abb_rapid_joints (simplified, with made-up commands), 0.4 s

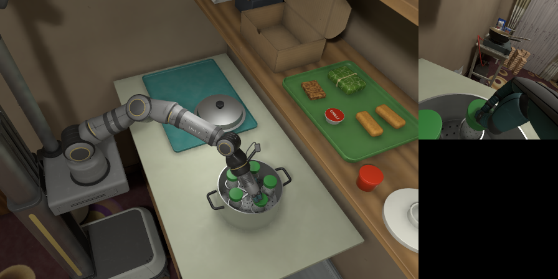R joints 2 62 -59 61 29 42 67, 571 -380 951, 38 -7 -92, -17 -99 0, 0, tips 18 33 102, 15 43 102, 6 37 59. Torso joints 518. Base. Camera 192 -879 1952, 24 60 -76, 93 -38 -1
MoveAbsJ [1.8,61.7,-59.4,61.3,28.9,42.2,66.7], v10, fine, tool0;
g_MoveTo 0.0;
Set_thumb [18.0,32.7,101.7];
Set_index [14.6,43.0,101.8];
Set_middle [5.6,37.1,59.2];
Set_torso [517.5];
Set_base [0.0,0.0,0.0];

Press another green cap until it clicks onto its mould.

MoveAbsJ [2.9,60.6,-60.2,54.3,27.6,48.8,67.8], v80, fine, tool0;
g_MoveTo 11.6;
Set_thumb [12.1,21.9,104.5];
Set_index [12.6,55.9,105.9];
Set_middle [5.6,36.9,62.1];
Set_base [0.0,-0.1,0.0];
